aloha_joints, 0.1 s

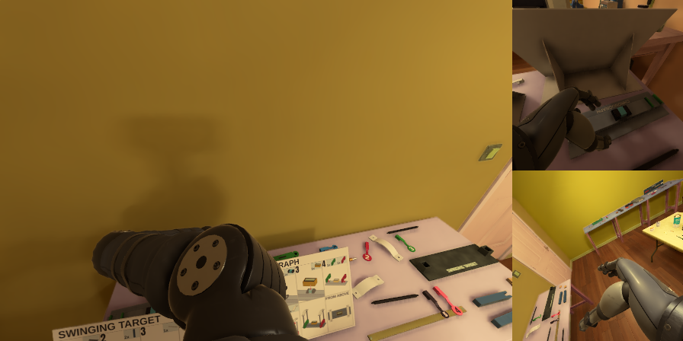R joints 28 54 21 122 73 -87 79, 498 -334 587, 40 76 -50, 86 -51 -8, 96, tips 15 -12 123, 21 106 124, 4 106 125, -13 107 122, -28 104 102. L joints -60 35 34 81 69 -98 -124, -120 517 77, -58 9 -81, 5 100 7, 61, tips 15 -9 124, 23 -85 125, 6 -84 125, -10 -40 66, -21 -39 60. Torso joints 834. Base. Head 77 32. Camera 70 87 808, 19 83 -52, 98 -22 0
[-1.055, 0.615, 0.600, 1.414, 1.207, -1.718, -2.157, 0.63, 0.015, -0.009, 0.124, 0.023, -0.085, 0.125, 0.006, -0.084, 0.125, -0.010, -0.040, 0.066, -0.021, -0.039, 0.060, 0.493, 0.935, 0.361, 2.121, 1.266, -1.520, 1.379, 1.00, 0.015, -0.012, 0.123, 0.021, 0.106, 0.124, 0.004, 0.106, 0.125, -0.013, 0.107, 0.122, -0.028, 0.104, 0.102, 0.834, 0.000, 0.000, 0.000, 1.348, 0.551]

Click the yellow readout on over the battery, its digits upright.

[-0.999, 0.662, 0.606, 1.467, 1.210, -1.772, -2.146, 0.55, 0.015, -0.013, 0.124, 0.023, -0.080, 0.126, 0.006, -0.080, 0.125, -0.010, -0.041, 0.066, -0.021, -0.039, 0.059, 0.495, 0.936, 0.360, 2.121, 1.267, -1.521, 1.380, 1.00, 0.015, -0.012, 0.123, 0.021, 0.106, 0.124, 0.004, 0.106, 0.125, -0.013, 0.107, 0.122, -0.028, 0.104, 0.102, 0.834, 0.000, 0.000, 0.000, 1.347, 0.551]
